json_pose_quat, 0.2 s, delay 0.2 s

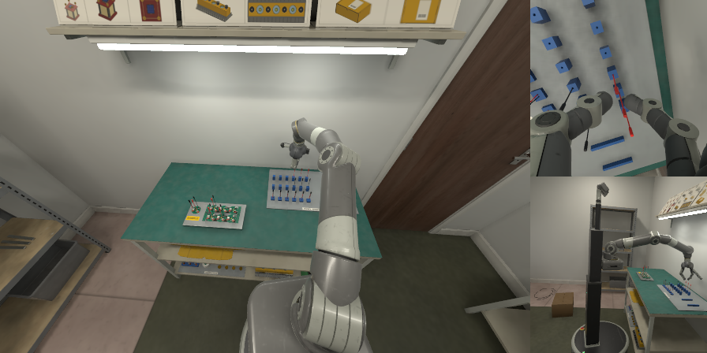R 816 -145 154, 10 -6 -99, 85 -51 12, 13, tips 0 -20 176, 30 121 160, 0 17 178, -30 124 157. Base. Head -7 46. Camera 19 147 896, 69 -9 -72, -12 -99 0
{"arm": {"position": [0.816, -0.145, 0.154], "rotation": [0.051, 0.869, 0.491, 0.031], "gripper": 0.013, "thumb": [0.000, -0.020, 0.176], "index": [0.030, 0.121, 0.160], "middle": [0.000, 0.017, 0.178], "ring": [-0.030, 0.124, 0.157]}, "base": [0.000, 0.000, 0.000], "head": [-0.123, 0.799]}

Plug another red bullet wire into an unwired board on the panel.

{"arm": {"position": [0.817, -0.146, 0.147], "rotation": [0.051, 0.869, 0.491, 0.029], "gripper": 0.014, "index": [0.030, 0.125, 0.155], "ring": [-0.030, 0.125, 0.157]}}
